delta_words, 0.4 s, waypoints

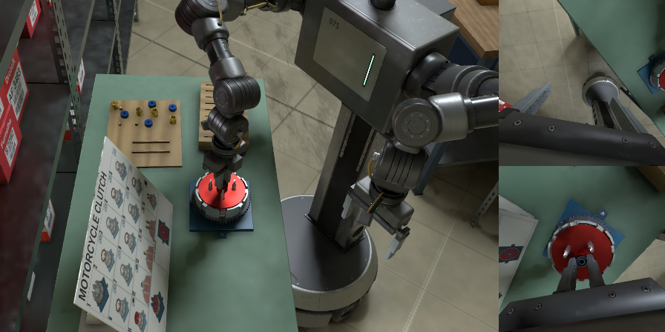R 29 1042 878, 0 100 0, 65 0 76, 20. L 323 858 610, 0 100 0, -62 0 78, 110. Camera 1151, 7 74 67, 100 -9 0

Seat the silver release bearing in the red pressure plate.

R right 2 down 2 near 2 tipaway 0 close 10 L down 1 tipaway 0
